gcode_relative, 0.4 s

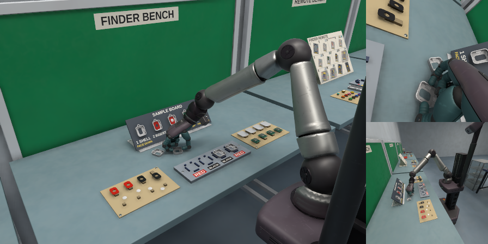R 566 135 2, 0 0 -100, 43 90 0, 20, tips 17 22 106, 17 70 108, 6 44 72, -10 40 63, -21 39 57. Base. Camera -223 682 625, 72 -53 -46, -60 -80 -1

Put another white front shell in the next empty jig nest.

G91 G1 X-44.0 Y-11.7 Z30.4 A0.2 B-0.1 C9.1 S4.6
M100 (index) 0.5 -1.2 -0.1
M100 (middle) 0.0 0.1 -4.6
M100 (ring) 0.1 0.3 -4.4
M100 (little) 0.5 0.0 -2.3
